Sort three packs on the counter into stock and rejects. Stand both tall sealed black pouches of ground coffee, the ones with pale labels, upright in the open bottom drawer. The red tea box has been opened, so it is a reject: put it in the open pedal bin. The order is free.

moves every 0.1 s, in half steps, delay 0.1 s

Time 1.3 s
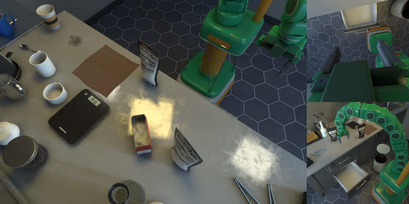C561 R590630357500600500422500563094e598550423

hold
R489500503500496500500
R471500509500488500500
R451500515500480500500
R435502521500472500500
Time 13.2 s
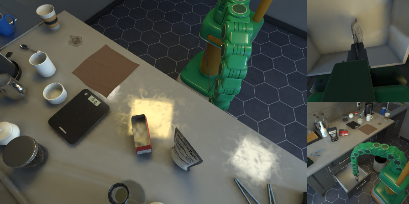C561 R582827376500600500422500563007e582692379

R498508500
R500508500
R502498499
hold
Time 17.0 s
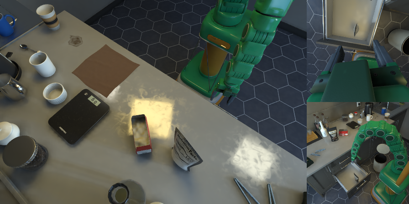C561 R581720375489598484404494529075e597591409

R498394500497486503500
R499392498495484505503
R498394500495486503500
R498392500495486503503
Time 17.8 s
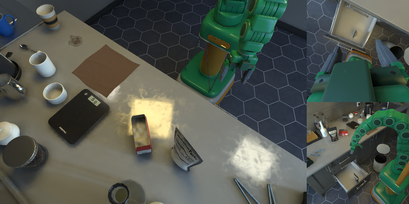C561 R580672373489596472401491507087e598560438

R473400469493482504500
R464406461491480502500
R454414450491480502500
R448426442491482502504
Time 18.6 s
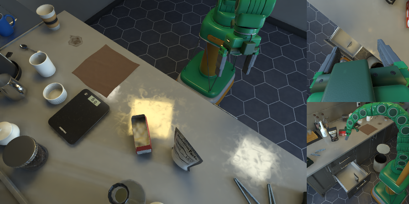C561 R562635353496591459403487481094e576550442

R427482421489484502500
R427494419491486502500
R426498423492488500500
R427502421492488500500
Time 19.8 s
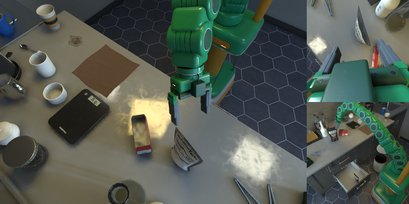C561 R522630310510585448411484457094e549578404

R484504482498498500500
hold
R500502498498500500500
hold
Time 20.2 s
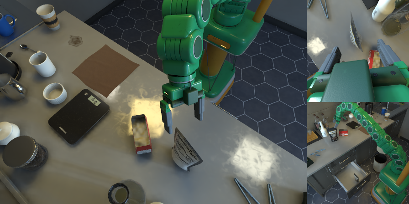C561 R518631305511584447412483455094e545585399

R500500498500500500492
R505512489500498500500
R507528479500498500483
R511540470
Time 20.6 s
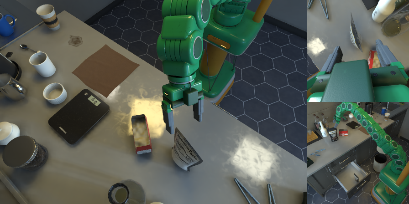C561 R519632304512584446412483455086e545586398

R515544464500498500488
R515548463
R513548462498498501494
R511538470
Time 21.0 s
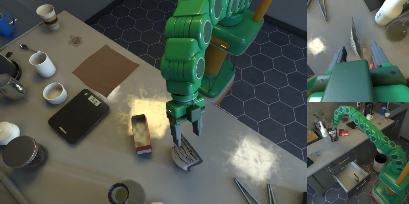C561 R522641297513584447413484453062e545595391

R510530478
R505518487
hold
hold
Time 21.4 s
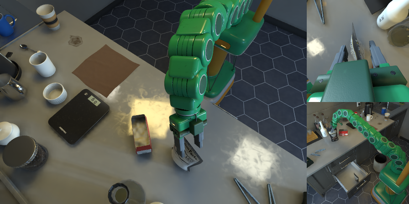C561 R524648291513583446413483453056e547600387

R500500502500498500460
R500500500500498500460
R500500500500500500460
R500502500500500500467
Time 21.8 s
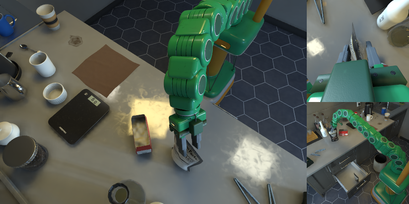C561 R524648291513583446414483452034e546601387

hold
hold
hold
hold
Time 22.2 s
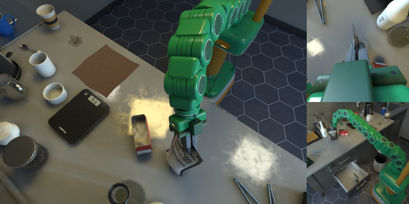C561 R524648291513583446414482452009e546600387

hold
hold
hold
R503482505
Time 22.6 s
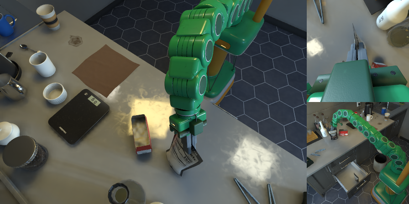C561 R524648291512583446414481452007e547599388

R502466509
R503454511500500500500
R505450512
R504456509
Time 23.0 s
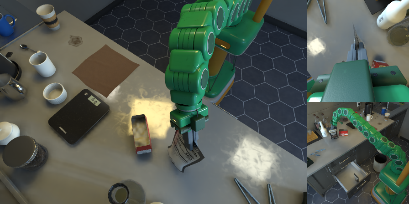C561 R524642293513584447414483452007e546598388

R502468507
R501482504
hold
R500498500
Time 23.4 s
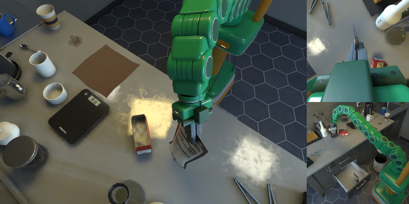C561 R525636295513584447414483452007e547595389

hold
R501498502e506502499
R512496511500502500500e525486508
R524498518500504498500e536462521
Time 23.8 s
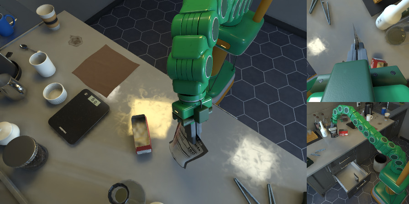C561 R526636295513583447414483452007e547596389

R529498524502506499500
R534496529502506500500
R538494532502506499500
R539494534504506499500
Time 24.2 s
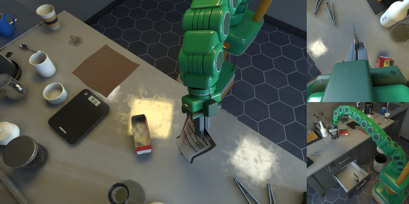C561 R533636300512583446412484456007e554585396

R539494536502506499500
R551496543503506497500
R558494549503508497500
R567496555505510497500
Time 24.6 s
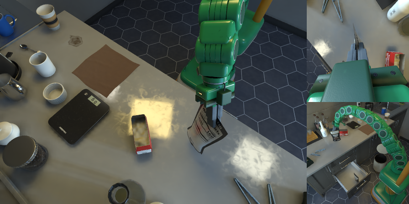C561 R543636309511584446409487461007e558573407

R577498566505512495500
R582494569503512495500
R584496570506512493500
R584496570506512493500
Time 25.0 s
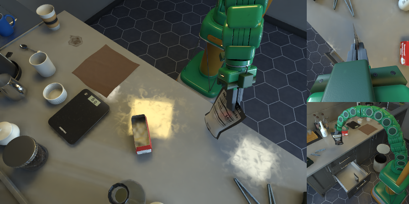C561 R560636323508584446405490470007e567562421

R585496568503512495500
R584496570503512495500
R585496568503514495500
R585506568506514493500
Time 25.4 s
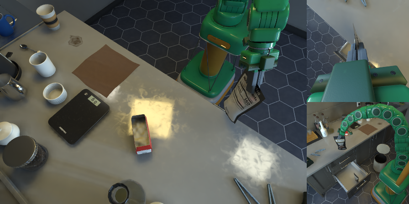C561 R579636338506584446402494479007e581553434

R583512565504514493500
R578534560503516495500
R567556553503518497500
R550576541503520497500
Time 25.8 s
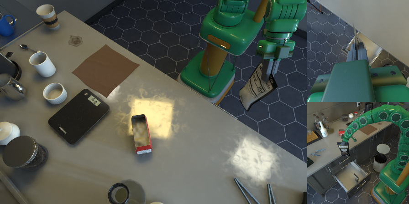C561 R596642352503585447400498491007e597550444

R530594528505520497500
R517600516503518497500
R506606510502516499500
R501604502502516500500
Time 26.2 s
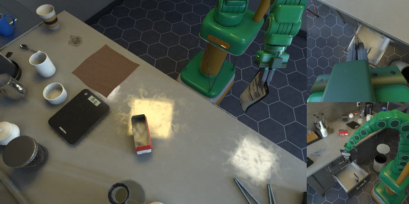C561 R602663357497584446400500506007e609558442

R498606501504516501500
R500606502504516499500
R500604500502518499500
R500606502502518499500
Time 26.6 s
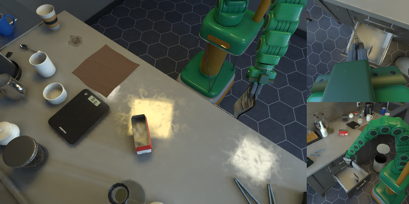C561 R602687357490585448402500518007e614572429

R499608504502516499500
R498606501502516500500
R499608504502516499500
R501606502502516499500
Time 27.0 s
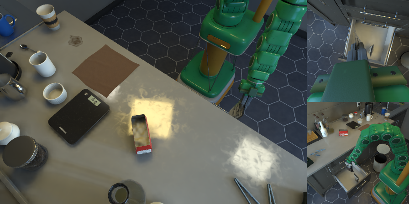C561 R601712357483585449405500531007e619589415

R500606500502516499500
R500606502502516499500
R500606502502516500500
R501608502502516499500
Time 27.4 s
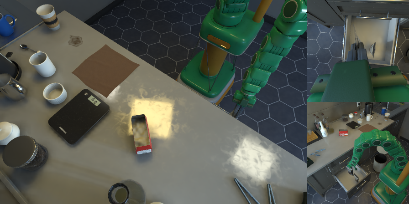C561 R600735357477585452410500543007e623610403

R500606502502516499500
R499608504502516499500e504602456
R501608502502516499500
R500606500500514498500
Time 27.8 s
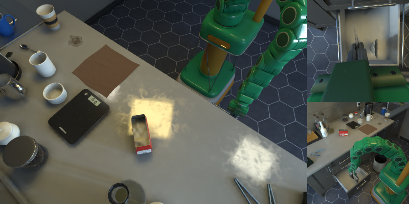C561 R600760358471585455416500554007e627633392

R496606499500512498500
R493606494502510499500
R491606486502508499500
R487606485
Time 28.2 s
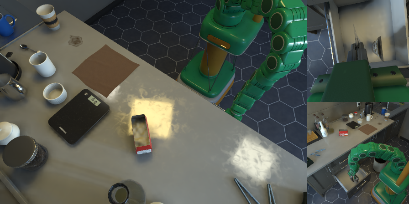C561 R599784356467585458421500562007e628657385

R484602480
R482596479500500498500
R484590480
R488574483
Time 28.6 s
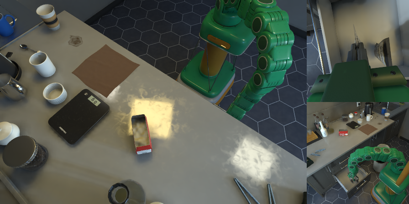C561 R595806352466585459422500563007e623680380

R489558485
R491544487
R492536492
R496524491
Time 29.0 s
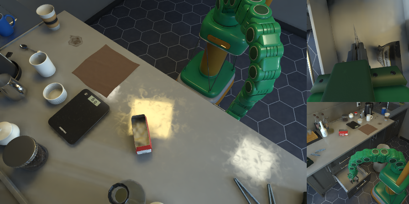C561 R593819349467585459422500563007e619694379

hold
hold
hold
hold
R500502500
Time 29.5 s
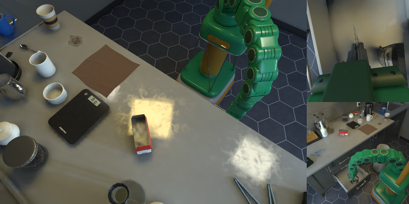C561 R592821348467585459422500563007e617697379

R500506500
R500508500
R500510502
R500510502
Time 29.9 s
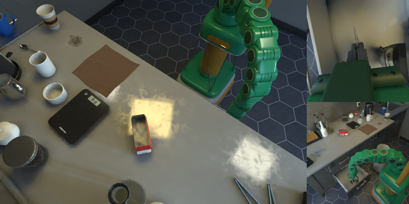C561 R592822348467585459422500563007e617698379

R500510502
R501510502
R502510500
R500508500
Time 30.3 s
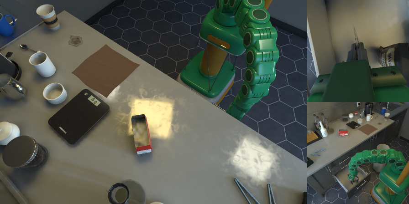C561 R592825348467585459422500563007e617701379

R500498500
hold
hold
hold
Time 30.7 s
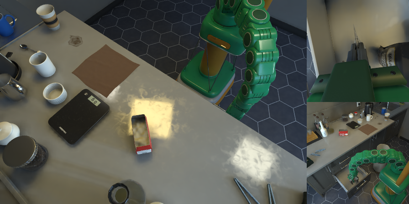C561 R592825348467585459422500563007e617701379

hold
hold
R500500500500500500540
hold
hold
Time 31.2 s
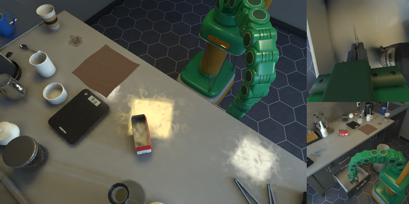C561 R592825348467585459422500563013e617701379

hold
hold
hold
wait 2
R500476500
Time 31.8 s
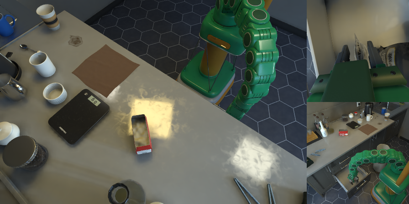C561 R592826348467585459422500563047e617701379

R500450500
R500428500
R500408498502500500503
R501394496502498500500
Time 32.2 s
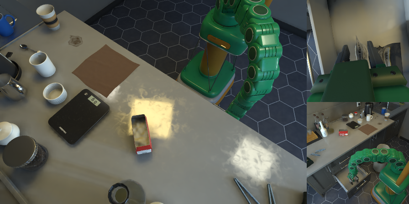C561 R592816349467585459422500562047e617692379

R502392500502496500507
R502390500502494500500
R503390503502492500504
R504390501502490500500
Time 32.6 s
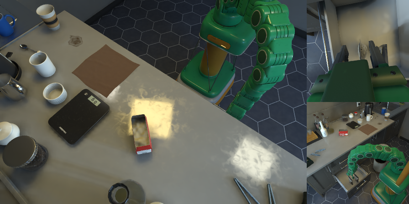C561 R593792349469585458420500560054e618668380

R504390501502490500504
R502388500502490500500
R502390500502492499504
R503390503502492499500
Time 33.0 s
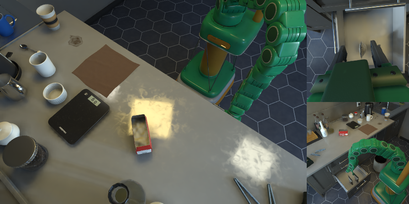C561 R594768349473586456415500553062e618644385

R504388501502490500504
R502390500502490500500
R503390503504490501504
R503388503504490501500
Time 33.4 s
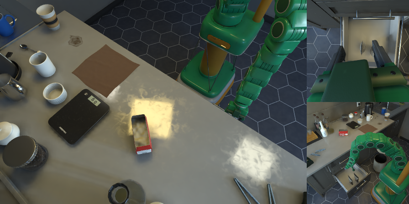C561 R595744350477586455411501546070e617620394

R503390503502490500505
R502388500502490500500
R501390502502490499504
R494388499502488499500
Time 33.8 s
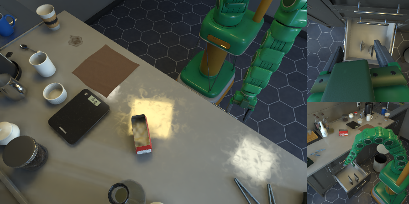C561 R596720351481587454408500539079e619599405

R488390499502488499504
R478392497502488500500
R468396496502488500503
R454400493502486500500
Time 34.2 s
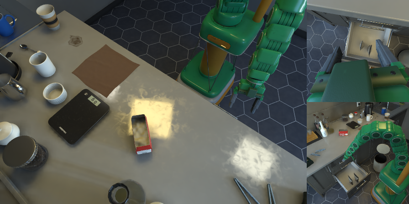C561 R593696351485587453405500531087e614581417

R441408488502484499500
R430418485502484499500
R417432484502486500504
R408444482502486500500
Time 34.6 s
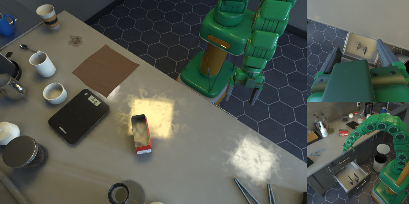C561 R581676349491588454402500519090e599568425

R402458480502486500500
R398472480500488500500
R396478479500490500500
R394490481500490500500
